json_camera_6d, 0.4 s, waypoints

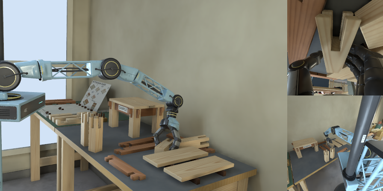R 128 300 1615, -22 95 -21, 90 11 -41, 69, tips 0 -47 176, 30 45 178, 0 45 178, -30 46 178. Base. Camera 565, 5 -99 -15
{"arm": {"position": [0.128, 0.300, 1.615], "rotation": [0.369, 0.281, 0.886, 0.904, 0.113, -0.412], "gripper": 0.069, "thumb": [0.000, -0.047, 0.176], "index": [0.030, 0.045, 0.178], "middle": [0.000, 0.045, 0.178], "ring": [-0.030, 0.046, 0.178]}, "base": [0.000, 0.000, 0.000]}

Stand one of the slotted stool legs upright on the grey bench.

{"arm": {"position": [0.128, 0.301, 1.615], "rotation": [0.361, 0.280, 0.889, 0.908, 0.112, -0.404], "gripper": 0.055, "thumb": [0.000, -0.039, 0.176], "index": [0.030, 0.036, 0.178], "middle": [0.000, 0.036, 0.178], "ring": [-0.030, 0.037, 0.178]}, "base": [0.001, 0.000, 0.001]}
